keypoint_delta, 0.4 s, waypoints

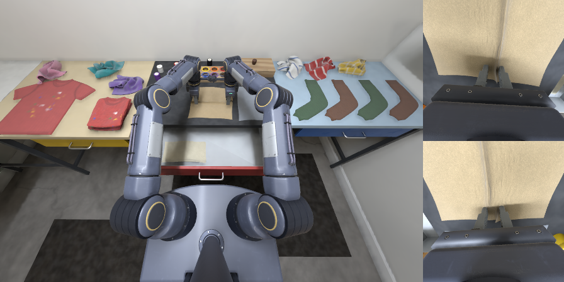R 99 614 630, 0 100 0, 1 0 100, 26. L -91 614 635, 0 100 0, -1 0 -100, 23. Base. Head 0 60. Camera 1427, 0 87 50, 100 0 0

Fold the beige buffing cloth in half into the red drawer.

R500503499500501513500501488 L500504500500499504500499495 B500500500
